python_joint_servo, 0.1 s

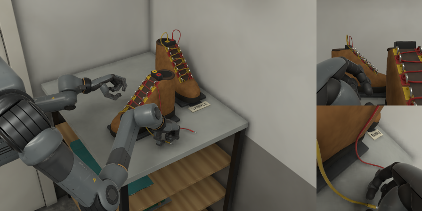R joints 20 24 -36 97 9 -67 40, 598 -118 6, 0 0 -100, 100 9 0, 6, tips 17 31 107, 25 62 109, 6 43 74, -13 40 66. L joints -8 24 -25 115 -11 -23 69, 568 122 117, 52 -57 -63, -85 -26 -47, 3, tips 17 -32 107, 25 -60 109, 6 -44 75, -13 -40 67. Torso joints 663. Base. Camera -100 -944 951, 51 64 -58, 78 -62 0
right.servo_j([0.343, 0.425, -0.636, 1.691, 0.150, -1.177, 0.697])
right.gripper.move(0.006)
right.move_thumb(0.017, 0.031, 0.107)
right.move_index(0.025, 0.062, 0.109)
right.move_middle(0.006, 0.043, 0.074)
right.move_ring(-0.013, 0.040, 0.066)
left.servo_j([-0.136, 0.414, -0.432, 2.010, -0.185, -0.404, 1.201])
left.gripper.move(0.003)
left.move_thumb(0.017, -0.032, 0.107)
left.move_index(0.025, -0.060, 0.109)
left.move_middle(0.006, -0.044, 0.075)
left.move_ring(-0.013, -0.040, 0.067)
torso.move(0.663)
base.move(0.000, 0.000, 0.000)

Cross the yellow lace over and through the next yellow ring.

right.servo_j([0.344, 0.424, -0.638, 1.689, 0.150, -1.178, 0.697])
right.move_thumb(0.017, 0.030, 0.107)
right.move_index(0.026, 0.062, 0.109)
right.move_middle(0.006, 0.044, 0.075)
right.move_ring(-0.013, 0.040, 0.067)
left.servo_j([-0.117, 0.529, -0.447, 1.902, 0.014, -0.023, 1.233])
left.move_thumb(0.017, -0.032, 0.108)
left.move_ring(-0.014, -0.040, 0.066)
